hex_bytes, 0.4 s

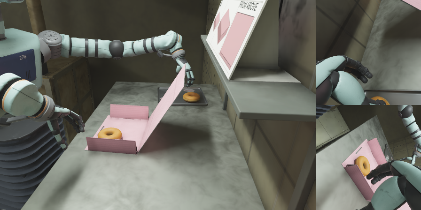R -239 359 542, 34 94 -4, 19 -3 98, 68, tips 12 -1 104, 18 80 105, 3 79 105. L 119 366 1005, -1 100 -2, -65 0 76, 45, tips 13 -10 104, 18 -68 105, 4 -68 105. Base. Camera 1327, 0 43 90, 100 0 0

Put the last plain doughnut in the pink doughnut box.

8027FC7FF8008008002A48008008008008008008008008006897538487F77F187871B800800800800800800800800800800800800
